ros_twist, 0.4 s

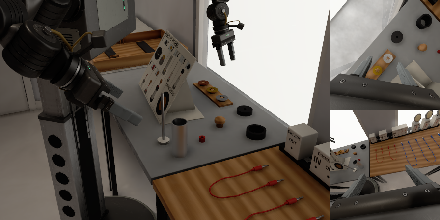R 395 -499 413, 53 51 -68, 67 -74 -4, 110. L 456 391 191, 28 -10 -96, -35 -94 0, 70. Base. Camera 689 -1084 748, -30 83 -47, 95 32 -2

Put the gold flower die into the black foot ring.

right_twist: {linear: {x: 0.000, y: 0.000, z: 0.000}, angular: {x: 0.00, y: 0.00, z: 0.00}}
right_gripper: {position: 0.110}
left_twist: {linear: {x: -0.146, y: 0.083, z: -0.139}, angular: {x: 0.20, y: 0.51, z: -0.19}}
left_gripper: {position: 0.070}
cmd_vel: {linear: {x: 0.000, y: 0.000}, angular: {z: 0.000}}
